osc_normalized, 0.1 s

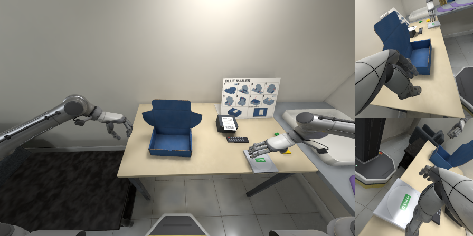R 441 -482 73, 1 -3 -100, -5 100 -3, 104, tips 6 -39 115, 25 141 113, 7 142 113, -11 140 111. L 496 274 179, -23 -12 -96, -46 89 0, 29, tips 15 -28 134, 25 -73 135, 7 -73 135, -11 -74 132. Base. Head 0 45. Camera 136 -1 668, 71 0 -71, 0 -100 0

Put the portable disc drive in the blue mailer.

[-0.001, -0.001, -0.030, 0.000, 0.000, 0.000, -1.00, 0.000, 0.000, 0.000, 0.000, 0.000, 0.000, 0.000, 0.000, 0.000, 0.000, 0.000, 0.000, 0.000, 0.000, 0.000, 0.000, 0.000, 0.000, 0.44, 0.000, 0.000, 0.000, 0.000, 0.000, 0.000, 0.000, 0.000, 0.000, 0.000, 0.000, 0.000, 0.000, 0.000, 0.000, 0.000, 0.000]
